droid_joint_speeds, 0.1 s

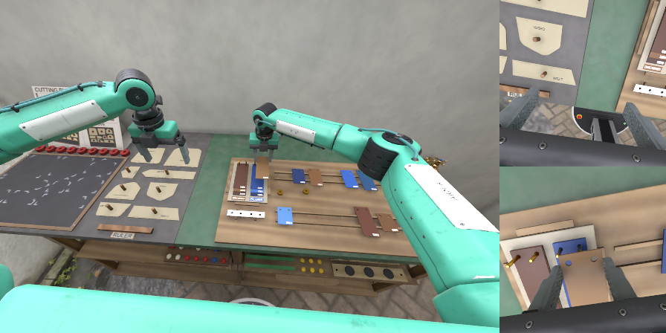R joints 82 9 -90 63 -97 85 54, 699 -7 912, 0 -1 -100, 1 -100 1, 53. L joints 91 59 -81 116 95 -99 58, 509 287 1073, 0 0 -100, 0 -100 0, 110. Torso joints 658. Base. Camera 137 8 1449, 69 5 -72, 7 -100 0

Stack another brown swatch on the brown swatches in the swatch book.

[-0.01, -0.44, -0.01, -0.33, -0.01, 0.00, 0.10, 0.61, 0.00, 0.00, 0.00, 0.00, 0.00, 0.00, 0.00, 0.00, 0.000, 0.000, 0.000, 0.00]
